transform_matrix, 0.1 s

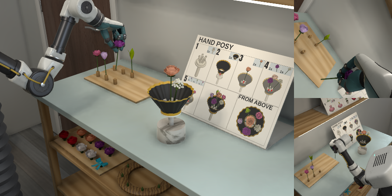R 556 -329 227, 12 -28 -95, 99 12 9, 0, tips 15 38 124, 24 49 125, 6 56 125, -10 40 63, -22 39 57. Base. Camera -350 -1436 702, 62 65 -44, 71 -70 -5
matrix: -0.094 0.989 0.118 0.556 0.952 0.124 -0.279 -0.329 -0.290 0.086 -0.953 0.227; gripper: 0.000; thumb: 0.015 0.038 0.124; index: 0.024 0.049 0.125; middle: 0.006 0.056 0.125; ring: -0.010 0.040 0.063; little: -0.022 0.039 0.057
base: 0.000 0.000 0.000

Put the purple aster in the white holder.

matrix: 0.077 0.993 0.094 0.534 0.957 -0.047 -0.287 -0.367 -0.280 0.112 -0.953 0.247; thumb: 0.015 0.039 0.124; index: 0.024 0.048 0.125; middle: 0.006 0.054 0.124; ring: -0.010 0.041 0.063; little: -0.021 0.039 0.057
